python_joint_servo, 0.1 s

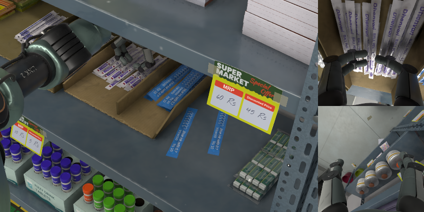R joints 55 0 57 0 -112 -90, 656 -237 41, 0 0 -100, 0 100 0, 126, tips 0 -75 146, 12 74 147, -12 74 147. L joints 41 61 35 -149 99 -91, 364 773 16, -18 6 -98, 70 -69 -17, 15, tips 0 17 130, 12 -15 131, -12 -15 131. Torso joints 718. Camera 260 -337 840, 12 75 -65, 99 -14 2
right.servo_j([0.960, 0.001, 0.995, 0.000, -1.954, -1.571])
right.gripper.move(0.126)
right.move_thumb(0.000, -0.075, 0.146)
right.move_index(0.012, 0.074, 0.147)
right.move_middle(-0.012, 0.074, 0.147)
left.servo_j([0.723, 1.057, 0.608, -2.599, 1.726, -1.590])
left.gripper.move(0.015)
left.move_thumb(0.000, 0.017, 0.130)
left.move_index(0.012, -0.015, 0.131)
left.move_middle(-0.012, -0.015, 0.131)
torso.move(0.718)

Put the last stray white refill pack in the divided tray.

left.gripper.move(0.019)
left.move_thumb(0.000, 0.018, 0.130)
left.move_index(0.012, -0.017, 0.131)
left.move_middle(-0.012, -0.017, 0.131)
